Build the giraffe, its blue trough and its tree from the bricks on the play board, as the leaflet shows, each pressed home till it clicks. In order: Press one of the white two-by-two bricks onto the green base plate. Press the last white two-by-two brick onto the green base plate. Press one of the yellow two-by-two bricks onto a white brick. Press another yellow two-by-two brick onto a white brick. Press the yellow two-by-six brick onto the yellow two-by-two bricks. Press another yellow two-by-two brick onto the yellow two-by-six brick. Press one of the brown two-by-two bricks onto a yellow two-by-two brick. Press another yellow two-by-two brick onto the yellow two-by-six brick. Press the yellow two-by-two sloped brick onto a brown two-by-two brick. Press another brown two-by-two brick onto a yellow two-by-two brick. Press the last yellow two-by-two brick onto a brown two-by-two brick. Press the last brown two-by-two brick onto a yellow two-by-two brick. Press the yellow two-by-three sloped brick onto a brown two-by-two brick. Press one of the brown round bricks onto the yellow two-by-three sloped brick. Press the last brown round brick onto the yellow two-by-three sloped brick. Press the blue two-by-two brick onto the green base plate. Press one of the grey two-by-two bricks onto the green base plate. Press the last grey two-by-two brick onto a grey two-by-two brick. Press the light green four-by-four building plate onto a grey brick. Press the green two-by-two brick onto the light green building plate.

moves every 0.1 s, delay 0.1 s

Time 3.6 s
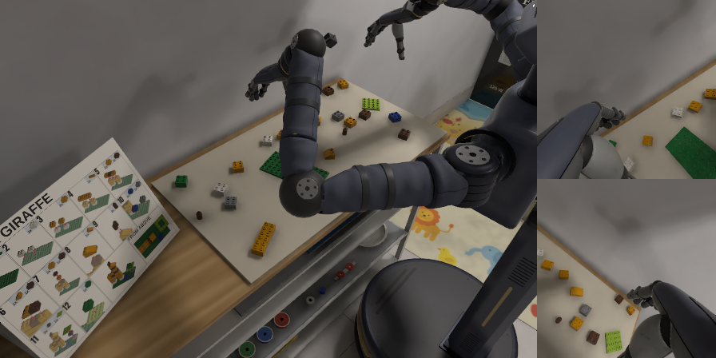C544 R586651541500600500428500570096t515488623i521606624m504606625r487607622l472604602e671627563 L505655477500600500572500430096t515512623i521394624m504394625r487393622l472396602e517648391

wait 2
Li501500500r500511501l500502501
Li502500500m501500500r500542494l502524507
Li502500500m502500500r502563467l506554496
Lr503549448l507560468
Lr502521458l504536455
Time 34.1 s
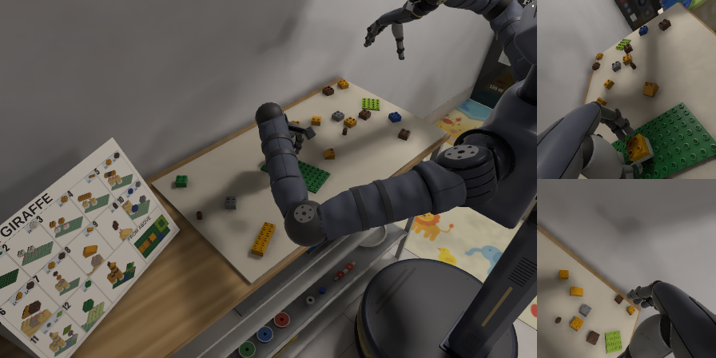C544 R586651541500600500428500570096t515488623i521606624m504606625r487607622l472604602e671627563 L516703481500600499462499408042t515482624i524425625m506425625r490459559l478459553e521668384

L487489455500467500500t500501500
L486494453500465500500r500500504l500500503
L486496452500464500500r500500502l500500502
L487498452500464500500r500500502
L487500452500464500500
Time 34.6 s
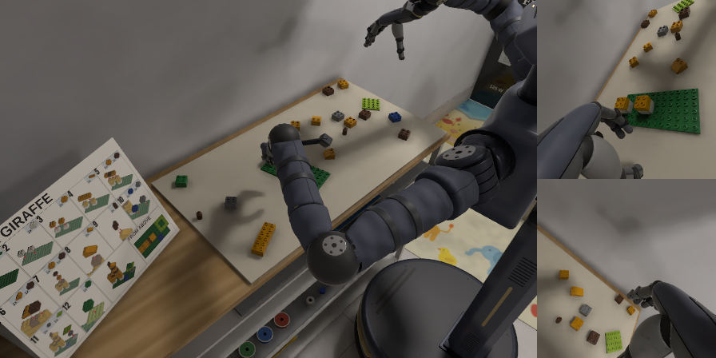C544 R586651541500600500428500570096t515488623i521606624m504606625r487607622l472604602e671627563 L508700456500600500525500403044t515483624i524424625m506424625r490460565l478461559e532654355

L486502452500464500500l500500501
L486503453500464500500
L486506453500464500500
L486508453500465500500
L488511458500468500500e517486488
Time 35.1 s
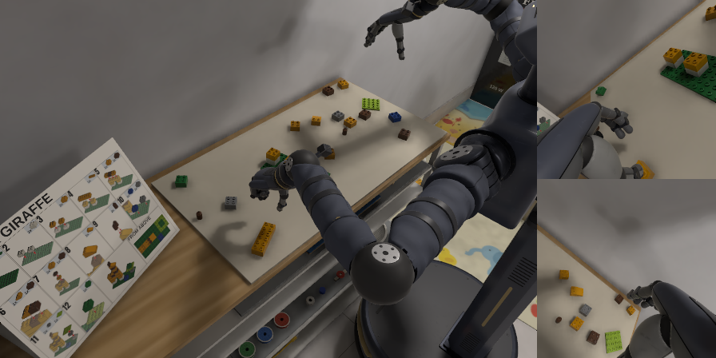C544 R586651541500600500428500570096t515488623i521606624m504606625r487607622l472604602e671627563 L501702430500600500580500440044t515483624i524424625m506424625r490460566l478461560e546639340

L490514466500474500500e511494492
L493516478500483500500
L496516488499490500500
L499511495
hold
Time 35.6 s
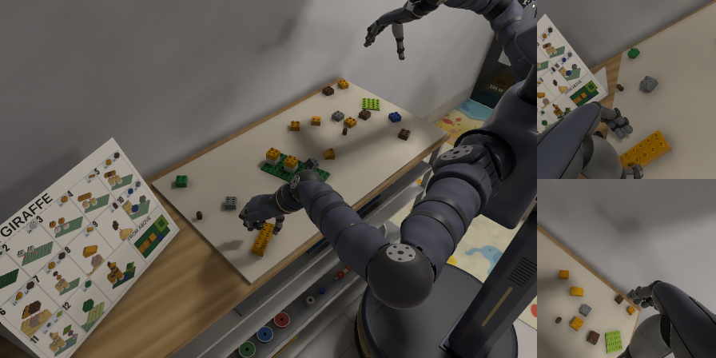C544 R586651541500600500428500570096t515488623i521606624m504606625r487607622l472604602e671627563 L497709419499600500594500465044t515483624i524424625m506424625r490460566l478461560e549637338

hold
hold
L500509500500500499500
L501518500
L500520500
L500516500
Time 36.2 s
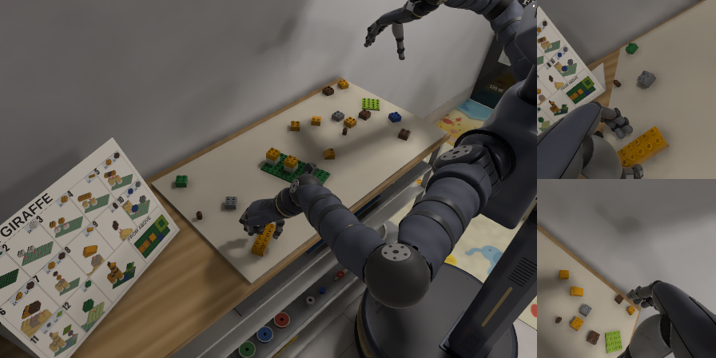C544 R586651541500600500428500570096t515488623i521606624m504606625r487607622l472604602e671627563 L498714419501600500594499465044t515483624i524424625m506424625r490460566l478461560e547639339

L500510500t501494500i500503500m500502500l501500499
L501505500t500497500m500503500l501500500
Lt500496500i500505500m500504500
Lt500496500i500505500m500504500
Li500505500m500504500
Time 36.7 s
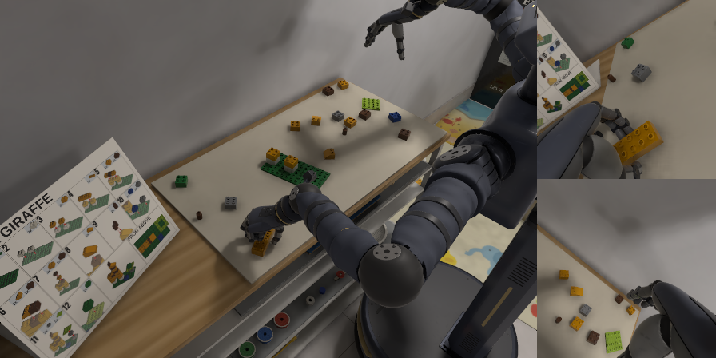C544 R586651541500600500428500570096t515488623i521606624m504606625r487607622l472604602e671627563 L498718419500600500594499465038t515480624i524428625m506427625r490460566l479461559e547640340

Lt500497500i500505500m500504500
Lt500497500i500505500m500504500
Lt500501500i501500500m500504500
Li500499500m500504500
Lt501486497i499507498m500505498r500500499l500500499
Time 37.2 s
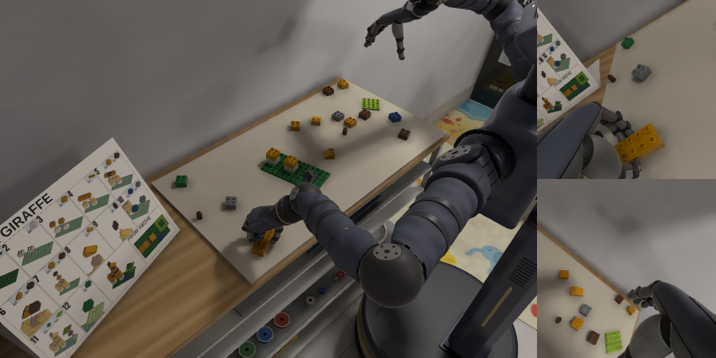C544 R586651541500600500428500570096t515488623i521606624m504606625r487607622l472604602e671627563 L498718419500600500594500465030t515478624i524433626m506433625r490460566l479461559e547640339

Lt503471491i498515496m499510496r500500497l500500497
Lt504462485i497519494m499515493
Lm499516493r500500497l501500497
L500498500i497520493m500517493r500500497
L500490502500501500500i498521493l500500498
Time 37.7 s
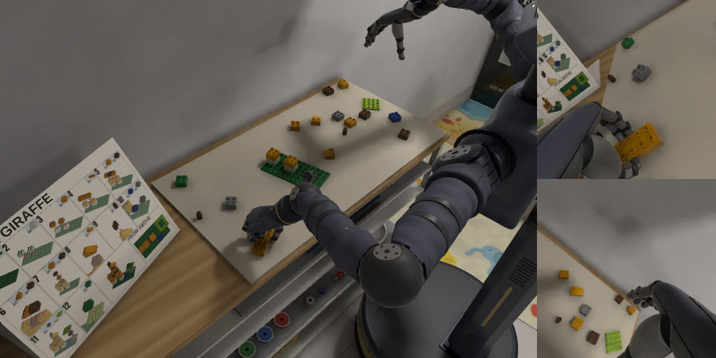C544 R586651541500600500428500570096t515488623i521606624m504606625r487607622l472604602e671627563 L498718419500600500594500465026t515474624i523434625m506433625r490460563l479461556e547640340

L501481506500504500500r500500497l500500498
L504476519500513500500
L506476532500523500500i497520493r500499497l500499498
L507480542500530500500
L508483547500533500500
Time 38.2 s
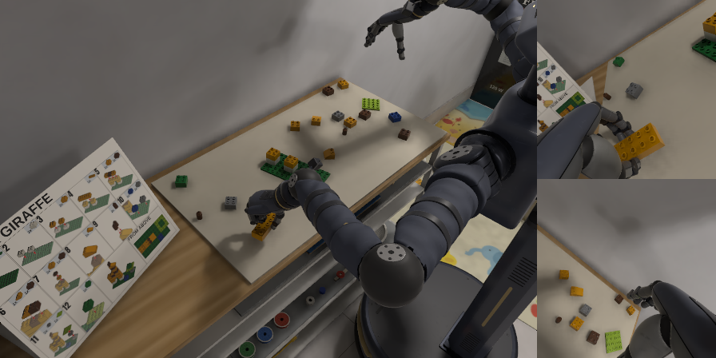C544 R586651541500600500428500570096t515488623i521606624m504606625r487607622l472604602e671627563 L499708429500600499582500443025t515474624i524434626m507433625r490459558l479460553e544642341

L509485550501534500500r499499499l500499499
L509487550501535500500
L509490549500535500500
L509491549500535500500r500499499l500499499
L509493550500535500500e473524548
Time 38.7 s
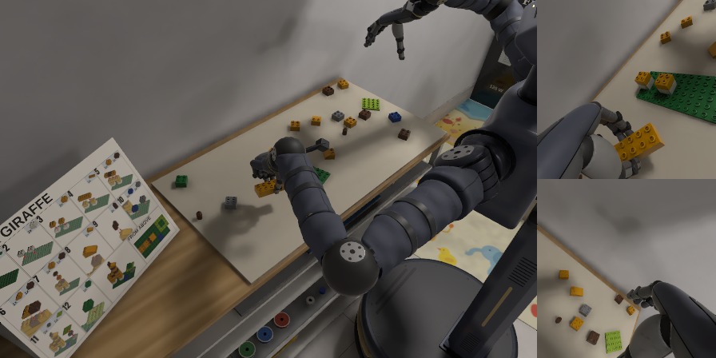C544 R586651541500600500428500570096t515488623i521606624m504606625r487607622l472604602e671627563 L504701456500600500532499405025t515474624i524434626m507434625r490458557l478459552e530657358

L509495550501535500500
L509496550501535500500
L509499548501535501500
L508503543500531501500
L507508536500525500500
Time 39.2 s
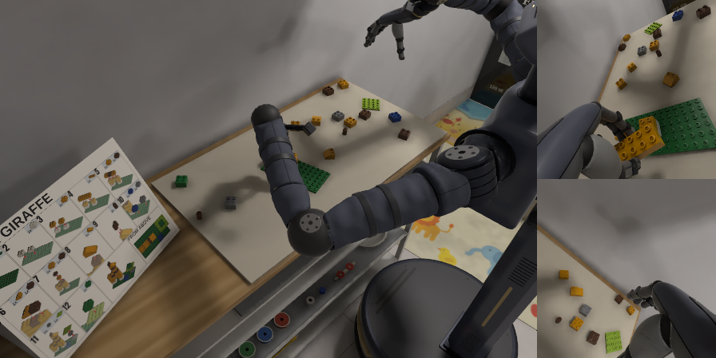C544 R586651541500600500428500570096t515488623i521606624m504606625r487607622l472604602e671627563 L509699482500600500468500405025t515474624i524434626m507434625r490458556l478458551e520667389

L505512524500517500500
L502513512501509501500
L500509504501504501500
hold
hold
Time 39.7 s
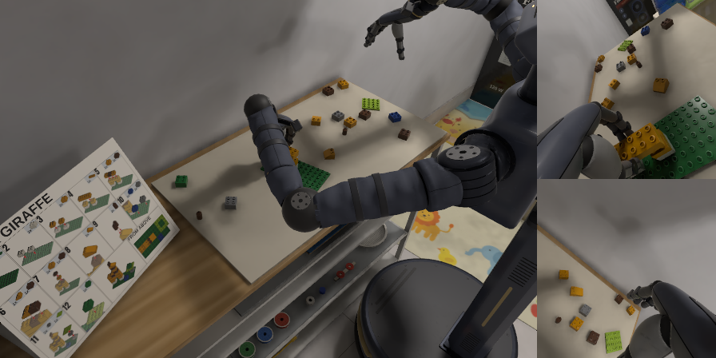C544 R586651541500600500428500570096t515488623i521606624m504606625r487607622l472604602e671627563 L511704491500600500447500415025t515474624i523434626m507434625r490458556l478458551e519670399

hold
L500502499500498500500
L500504499
L500505500499499500500
L500504501
L500503500
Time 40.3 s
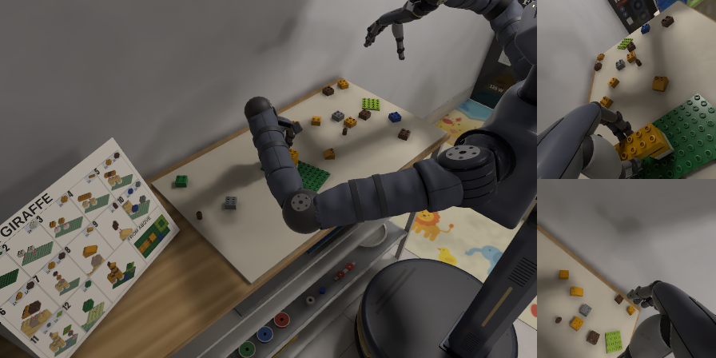C544 R586651541500600500428500570096t515488623i521606624m504606625r487607622l472604602e671627563 L511706491500600500449500414025t515474624i524434626m507434625r490458556l478458551e520670399

hold
L500501498
L500501498
L501501499
L502502500
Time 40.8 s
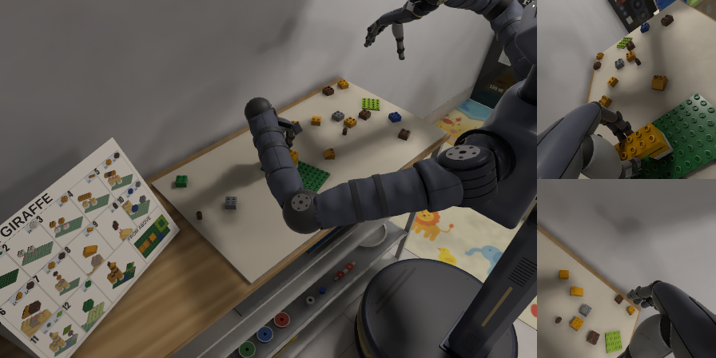C544 R586651541500600500428500570096t515488623i521606624m504606625r487607622l472604602e671627563 L511706491500600500449500414025t515474624i523434626m507433625r490458556l478458551e520670398

L501502501
L500502501
L500504500
L500506500
L500508500
L500510500
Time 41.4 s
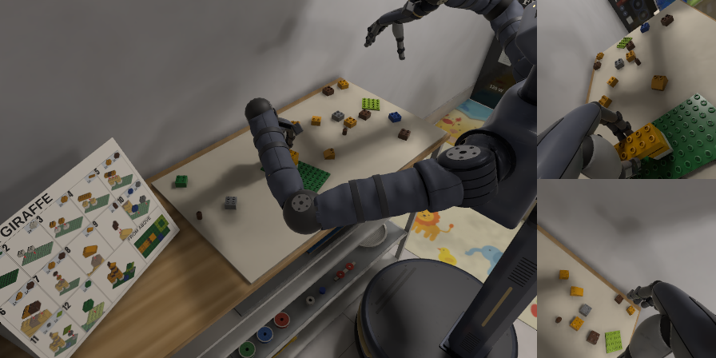C544 R586651541500600500428500570096t515488623i521606624m504606625r487607622l472604602e671627563 L511707491500600500449500414025t515474624i523434625m507434625r490458556l478458551e520671398

L500512500
L500514500
L499516500
L499515500
L500515500
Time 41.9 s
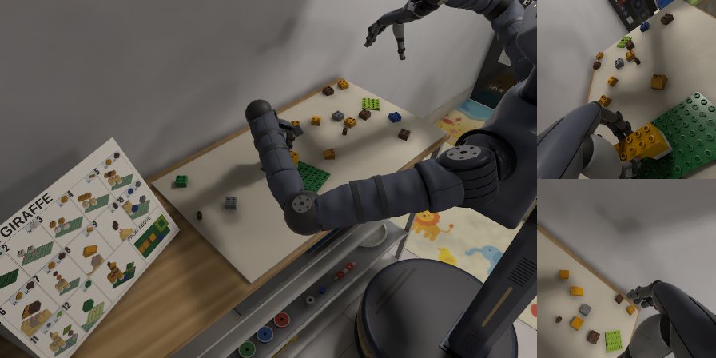C544 R587650541500600500428500570096t515488623i521606624m504606625r487607622l472604602e671627563 L511708491500600501449500414025t515475624i523435625m507434624r490458556l478458551e520671398

hold
L499515500
hold
L499514500t503471490i498514495m499512495
L499508500t501490498i499505499m499504499
L499501500t500501500i500499500m500499500
L499500500t500502500i500498500m500498500
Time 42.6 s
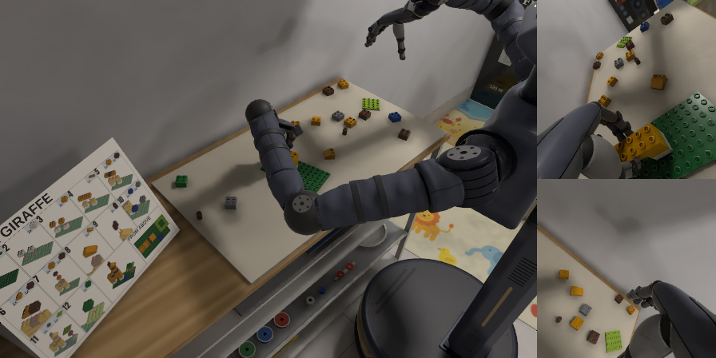C544 R586651541500600500428500570096t515488623i521606624m504606625r487607622l472604602e671627563 L511707491500600500449500414028t515476624i523434625m507433624r490458556l478458551e520671399

Lt500503500i500497500m501497500
Lt500503500i500496500m500496500
L500497500t500507500i500491500m500491500r500500503l501502503
L500489500t500505500i500493500m499494500r500501504l501503504
L501479501t500502500m499496501r500502507l500501503e497489501
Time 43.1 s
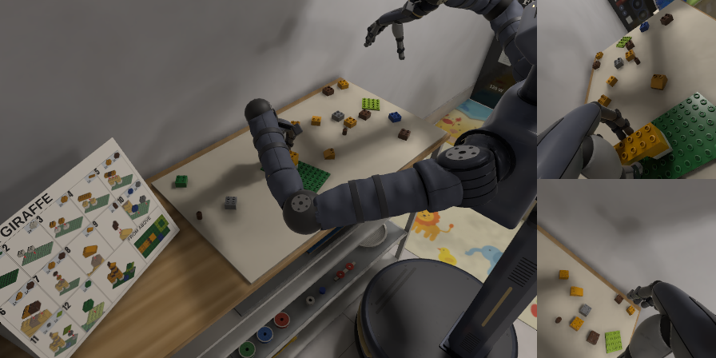C544 R586651541500600500428500570096t515488623i521606624m504606625r487607622l472604602e671627563 L511706491500600499449499414044t515483624i523425625m507425624r490458559l479460553e520671399

L501471505500498500500r500500504l500501502
L503469512500497500500r500500503l500500502
L508477529500492500500r500500502
L512489546500487500500r500500502l500500502
L515501556500485500500r500500502
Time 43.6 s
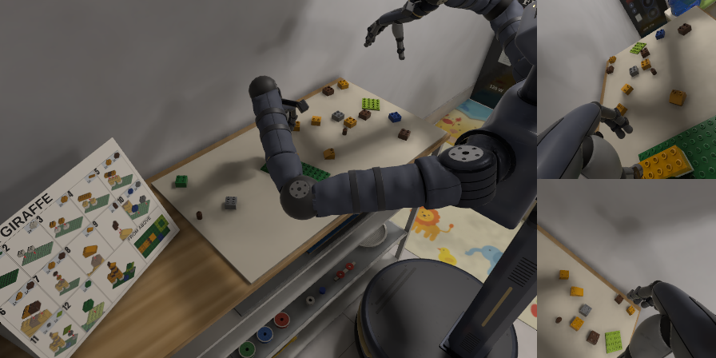C544 R586651541500600500428500570096t515488623i521606624m504606625r487607622l472604602e671627563 L514694503500600499459499409044t515483624i523424625m506424625r490459564l478460557e518665409

L516509559500484500500l500500502
L515516560501484500500r500501501e510502544
L514519557501484501500l501500501e512501544
L512522548501486501500l501500501
L510525537501489501500
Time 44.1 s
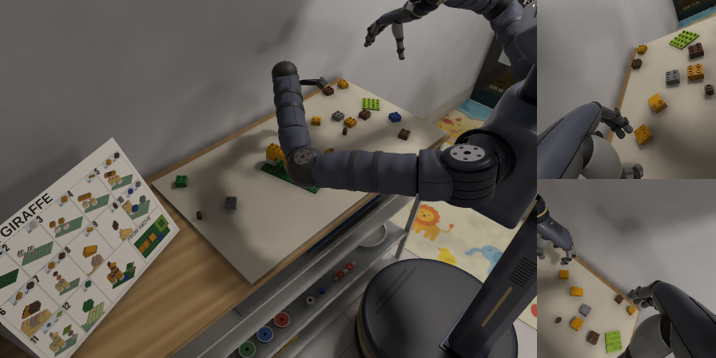C544 R586651541500600500428500570096t515488623i521606624m504606625r487607622l472604602e671627563 L521700531500600499484499401044t515483624i523424625m506424625r490460566l478460559e522666428

L506524522501494501500
L503520510500497500500
L500512503
hold
L500501500501500501500
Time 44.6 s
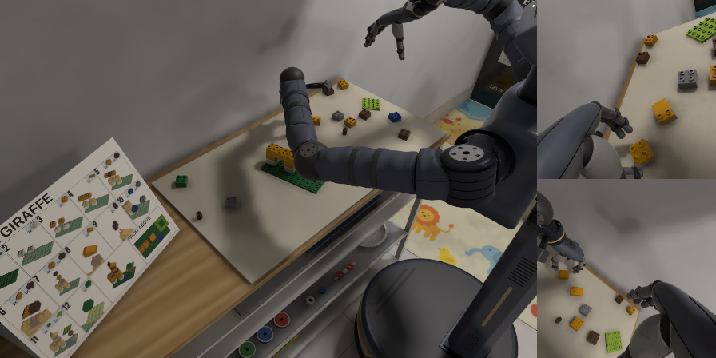C544 R586651541500600500428500570096t515488623i521606624m504606625r487607622l472604602e671627563 L523710539501600499493499400044t515483624i523424625m506424625r490460566l479460559e527670437

hold
hold
L500509499500501500500
L500517499
L501519500
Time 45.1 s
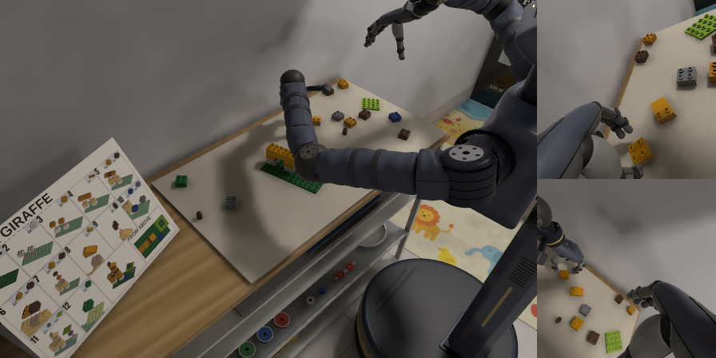C544 R586651541500600500428500570096t515488623i521606624m504606625r487607622l472604602e671627563 L523712539500600500492500400044t515483624i523424625m506424625r490460566l479460559e527671437

L500515500
L500511500t501494500i500502500m500503499
L500505500t500497500i500503500m500504500
L500502500t500496500i500504500m500505500
Lt500497500i500504500m500504500
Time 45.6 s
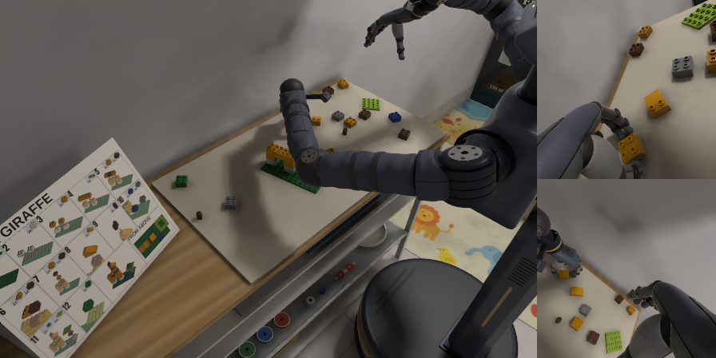C544 R586651541500600500428500570096t515488623i521606624m504606625r487607622l472604602e671627563 L523718539500600500492500400037t515479624i523427625m506427625r490460566l479460559e528674437

Lt500497500i500504500m500505500
Lt500497500i500504500m500505500
Lt500497500i500504500m500505500
Lt500501500i500504500m501500500
Li500502500m500499500
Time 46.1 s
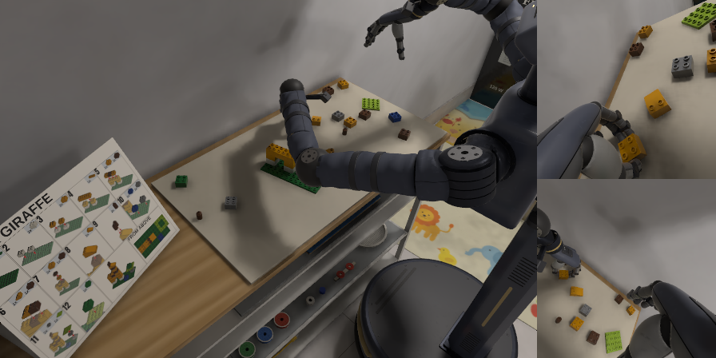C544 R586651541500600500428500570096t515488623i521606624m504606625r487607622l472604602e671627563 L523718539500600500492500400030t515477624i523433625m507433626r490460566l479460559e528674437

Lt501489498i500504499m500505498r500500499l500500499
Lt502477494i499508497m499511496r500500497l500500497
Lt503471491i498512496m499514495
Lt502473491i498513496r500500497l501500498
L500498500m499514495r500500497l501499498
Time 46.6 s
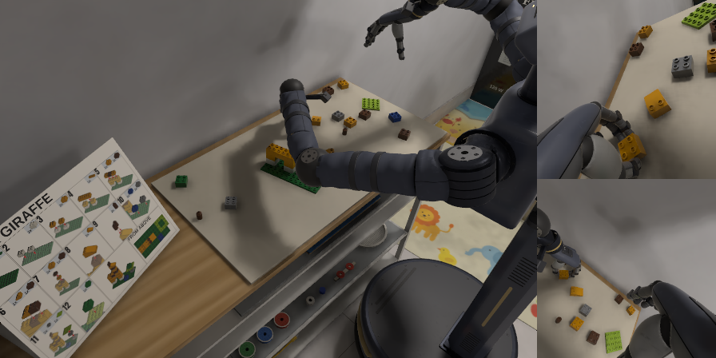C544 R586651541500600500428500570096t515488623i521606624m504606625r487607622l472604602e671627563 L523718539500600500492500400026t516474624i523433625m506434625r490460563l479460556e528674437

L500489499500501500500l501499498
L498479495500502500500r500500497l500500498
L492469481500506500500l500500498
L486465466500511499500r500499497l500500498e484483473
L480466454500514499500e483484464
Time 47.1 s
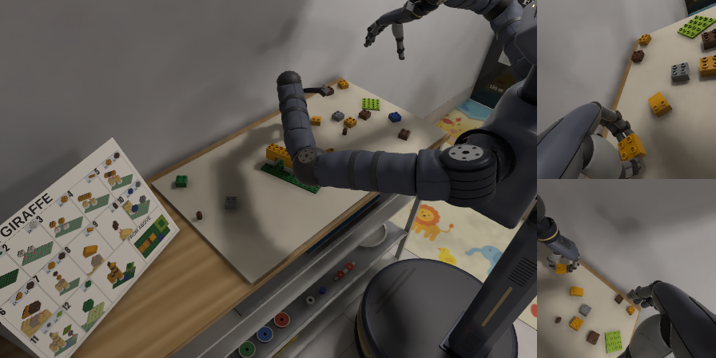C544 R586651541500600500428500570096t515488623i521606624m504606625r487607622l472604602e671627563 L520707532500600500483500401026t516474624i523433625m506434625r490460559l479460553e524669431

L477470447500516500500r500499498l500499498
L476477443499517500500
L476482444499518499500
L478491449500517499500r499499499
L481500457500514499500
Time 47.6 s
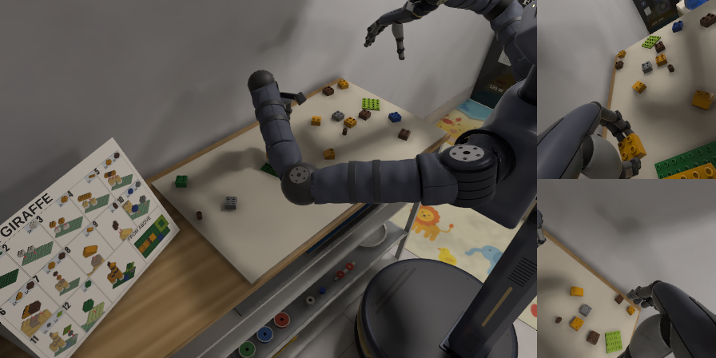C544 R586651541500600500428500570096t515488623i521606624m504606625r487607622l472604602e671627563 L507695503500600501454500411026t516474624i523433625m506434625r490459557l478459551e519665411

L488509472499509499500
L494514487499504500500
L498511496
hold
hold
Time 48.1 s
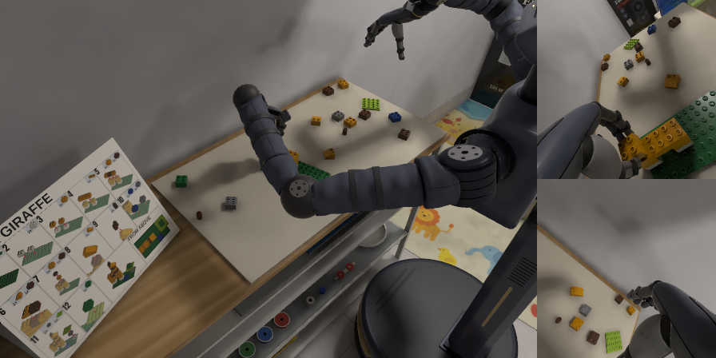C544 R586651541500600500428500570096t515488623i521606624m504606625r487607622l472604602e671627563 L504700495500600500447500415026t516474624i523433625m506434625r490458556l478459551e519667406

hold
L501502500500502500500t501474491r500499499
L501504500500504500500
L500505500
L499505501500501500500
L499503499
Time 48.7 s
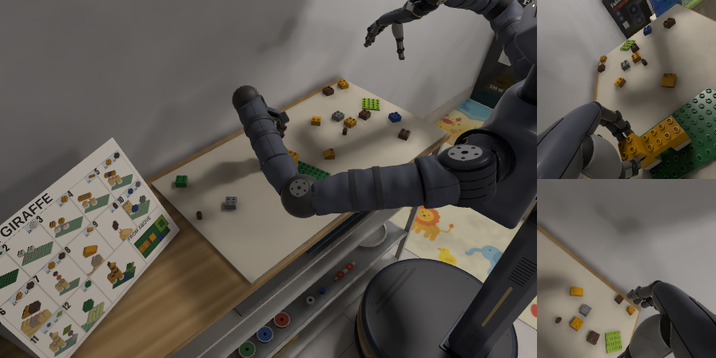C544 R586651541500600500428500570096t515488623i521606624m504606625r487607622l472604602e671627563 L504701495500600500444500417026t515474624i523433625m506434625r490457556l478459551e519668407

L500501498
L501501498
L502502500
L501504500
L500506500
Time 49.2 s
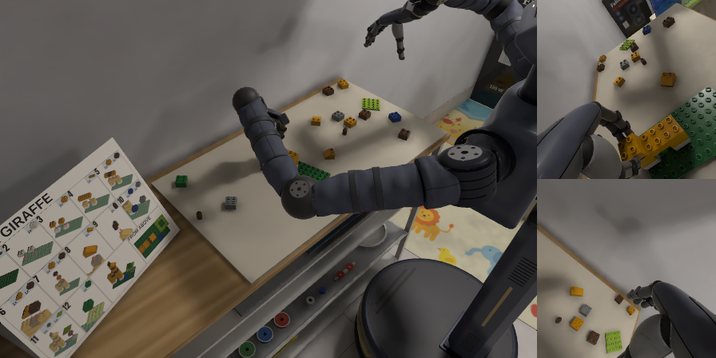C544 R586651541500600500428500570096t515488623i521606624m504606625r487607622l472604602e671627563 L504702495500600500444500417026t515474624i523433625m506434625r490457556l478459551e519668406

L500508500
L500510500
hold
hold
R500499504500499500500t500504501i500496501m500496500r500496500l500497502 L500504500t500480494i499510497m500510496
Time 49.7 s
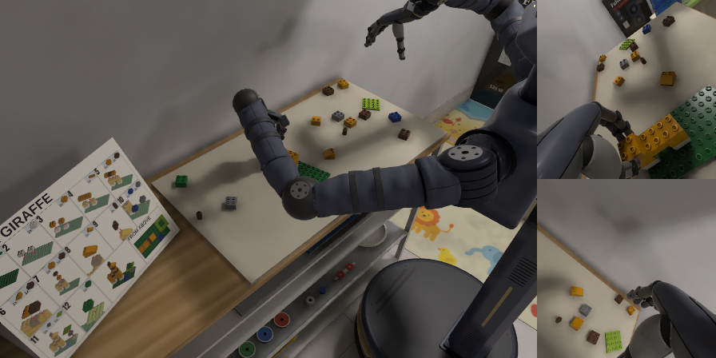C544 R586651541500600500428500570096t515488623i521606624m504606625r487607622l472604602e671627563 L504703495500600501444500417026t515475624i523434625m506434625r490457556l478459551e519669406

R501496507500498500500t500512501i500488501m500488500r500488500l500491505 L500500500t500493499i500503500m500504499
R502494512500496500500t500511501i500487501m500488500r500488500 L500499500t500501500i500499500m500499500
R503492515500495500500t500512500i500489500m500488500r500489500l501491504 L500498500t500502500i500498500m500498500
R505489520500493500500t500512500i500489500m500488500r500488500l501490503 L500488500t500503500i500497500m500497500
R506488523500492500500t500512500i500489500m500488500r500488500l500490502 L501477501t500503500i500496500m500496500e497487502
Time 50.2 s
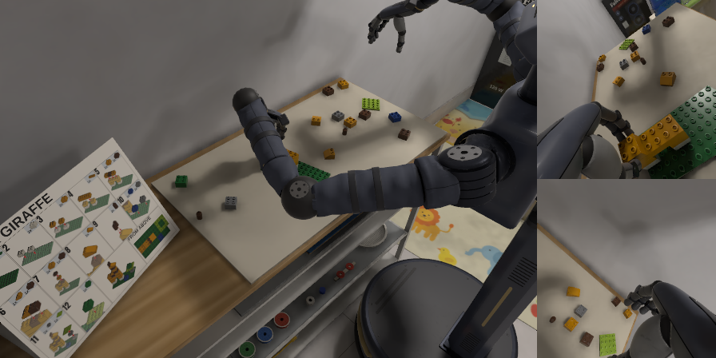C544 R588647548500600500423500564068t515505624i521588626m504589625r488589622l473591609e676628564 L504701495500600500444500417032t515478624i523431625m506431625r490457556l478459551e519668407

R507487527500491500500t500512500i500489500m500488500r500488500l500488501 L506471505t500506500i500494500m500493500r500500503l500500503
R508486529500490500500t500505500i500499500m500499500r500495500l500495500 L514472510500501500500t500504500m500494500r500501503l500501503
R508487531500489500500t501518498i500492499m500496499r500496500l500496500 L530481522i501496500r500502507l501502506
R507489531500489500500t500502500i500497500m500497500 L543491533500501500500r500501504l500501504
R507491530500490501500t501511498i500491499m500493499 L552499539500502500500r500500504l500500503
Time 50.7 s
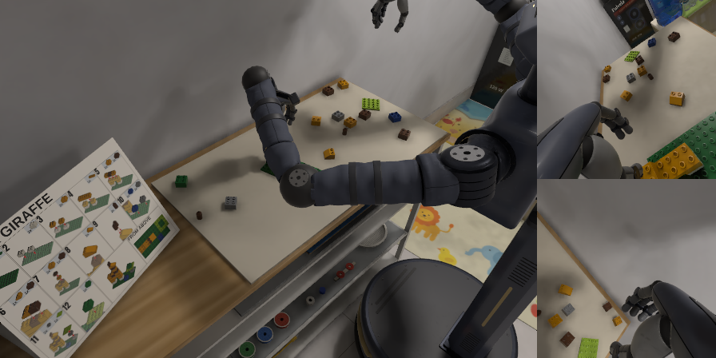C544 R591640563501600500412501548039t516523624i521575625m504578625r488578622l472580609e682630564 L516689504500600500443500418043t515482624i524424625m506424625r490459562l478460557e519664414

R507493528500491501500t499494500i500501500m500498500 L554503541r500500502l500500502e506501532
R506496524500492500500 L554506541500501500500r500500502
R505500519500493500500t499493501 L554507540500501500500r500500502
R503505514500495500500 L554509539500502500500l501500501
R503509510501497500500 L553510540r500501501
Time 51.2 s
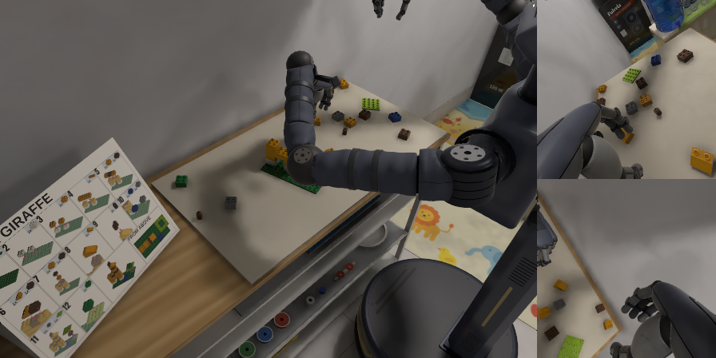C544 R594639575500600499406500535044t515517624i521576625m504576625r488577622l472579609e685633564 L545693526500600499440499420044t515483624i524424625m506424625r490459565l478460559e524665433

R502509505501498500500 L553512540501501500500r500501501e520503540
R501507501 L553513539501502500500e523502539
R500504499 L552515539l500501500e527503539
L551518538501501500500e531505539
L545520533501501500500e530506533
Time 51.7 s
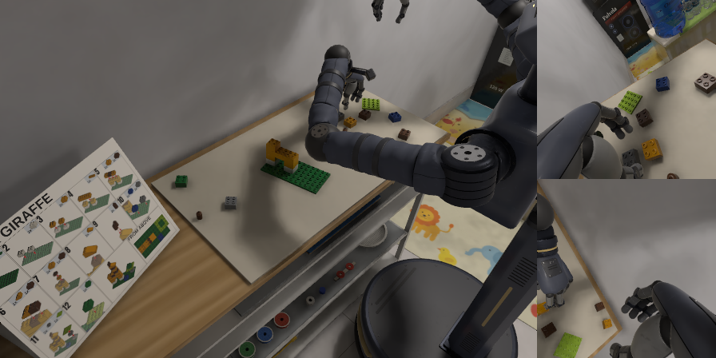C544 R595642577500600500406500533044t515517624i521576625m504576625r488577622l472579609e686635564 L574701548500600499438499421044t515483624i524424625m506424625r490460566l479461559e538667455

R500500500 L537520527e527506526
L523519518501501500500
L511517509
R499500499 L503511502
L500504500
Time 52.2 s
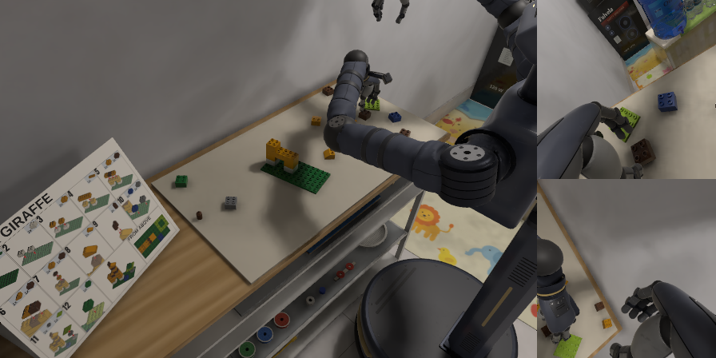C544 R595642577500600500406500533044t515517624i521576625m504576625r488577622l472579609e686635564 L585710556500600500437500422044t515483624i524424625m506424625r490460566l479461559e547670463

hold
hold
L500509500500503500500e500499500
L500517500500505499500e501499502
L500519500e500498501
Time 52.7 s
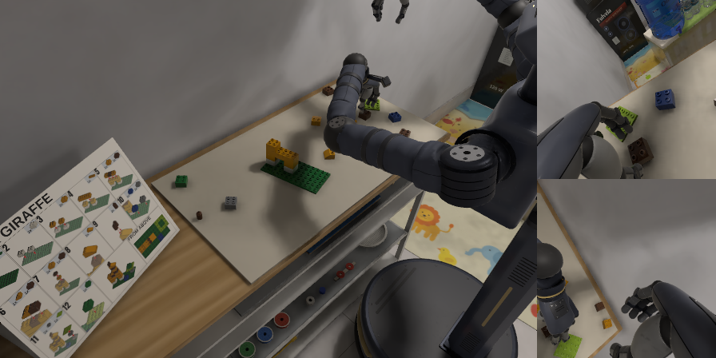C544 R595642577500600500406500533044t515517624i521576625m504576625r488577622l472579609e686635565 L585713556500600500434500425044t515483624i524424625m506424625r490460566l479461559e547670463

L500515500500501500500e499497500
L500510500t500495500i499502500m500502500r500500499e499498500
L500505500t500497500i500503500m501503500r500499500
L500502499t500496500i500505500m501505500
Lt500496500i500504500m500505500
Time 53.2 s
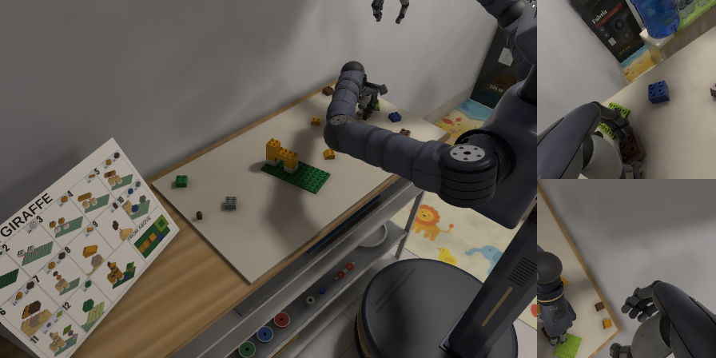C544 R595643577500600500406500533044t515517624i521576625m504576625r488577622l472579609e686635564 L585718556500600500434500425037t515479624i524427625m507427625r490459566l479461559e547669464

Li500504500m500505500
Lt500497500i500504500m500505500
Lt500497500i500504500m500505500r500501500
Lt500501500i500504500m499500500
Lt500499500i499500500m500501500
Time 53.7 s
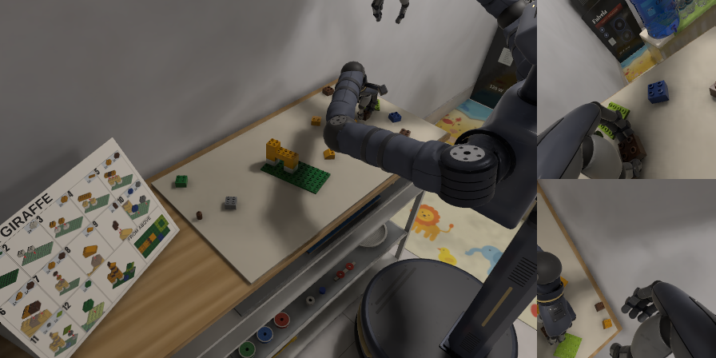C544 R595642577500600500406500533044t515517624i521576625m504576625r488577622l472579609e686635565 L585718556500600500434500425030t515477624i524432625m506433626r490460566l479461559e547670463

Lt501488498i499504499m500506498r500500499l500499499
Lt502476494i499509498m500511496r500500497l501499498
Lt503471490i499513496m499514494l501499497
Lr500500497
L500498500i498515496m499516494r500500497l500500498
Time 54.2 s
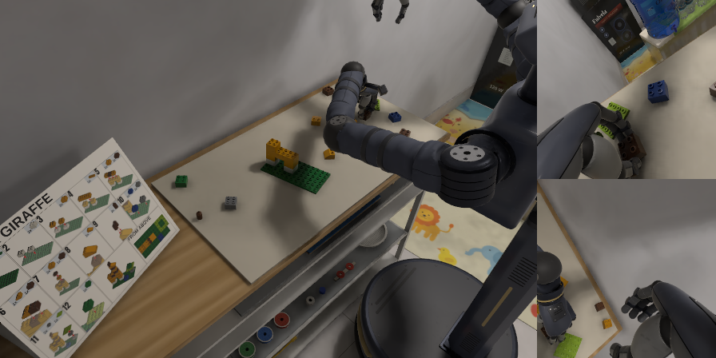C544 R595643577500600500406500533044t515517624i521576625m504576625r488577622l472579609e686635565 L585718556500600500434500425026t516474624i524433625m506433625r490460563l479460556e547670463

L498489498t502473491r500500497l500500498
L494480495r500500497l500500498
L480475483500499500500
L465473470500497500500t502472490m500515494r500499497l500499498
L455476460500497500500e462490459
